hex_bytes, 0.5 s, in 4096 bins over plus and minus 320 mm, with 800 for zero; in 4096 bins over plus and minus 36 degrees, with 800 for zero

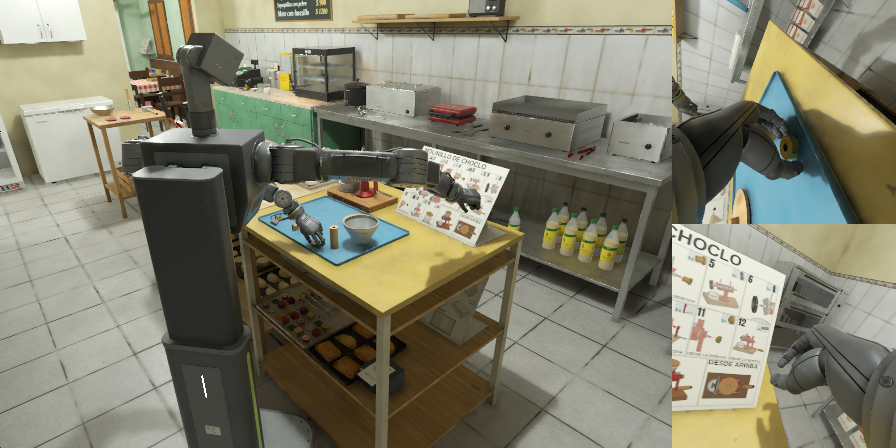R 439 605 1401, 24 89 39, 95 -30 10, 4, tips 12 27 105, 13 52 105, 5 37 62, -8 34 55, -18 33 50. L -99 745 1449, 26 93 28, -73 0 69, 42, tips 13 -12 104, 19 -66 105, 5 -66 105, -8 -34 55, -18 -33 50. Base. Camera 765, -1 42 91, 100 3 0

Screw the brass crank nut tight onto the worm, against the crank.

800800800800800800F1F800800800800800800800800800800800800800800800800800800800800800AEB8007D480080282D800800830800800800800800800800800800800
